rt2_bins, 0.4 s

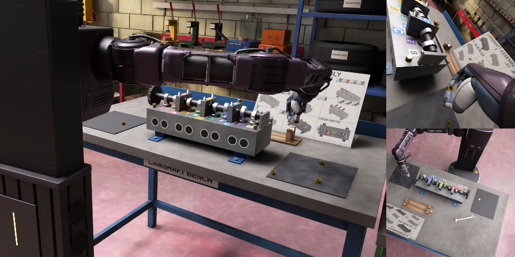R 448 -508 131, 0 0 -100, 89 45 0, 5, tips 15 26 90, 15 48 92, 6 38 53, -8 36 47, -18 35 43. Base. Camera -676 -611 445, 89 34 -31, 37 -93 5

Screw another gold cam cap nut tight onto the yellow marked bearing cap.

0 147 209 159 128 127 216 255 128 128 128 128 128 128 128 128 128 128 128 128 128 128 128 128 128 128
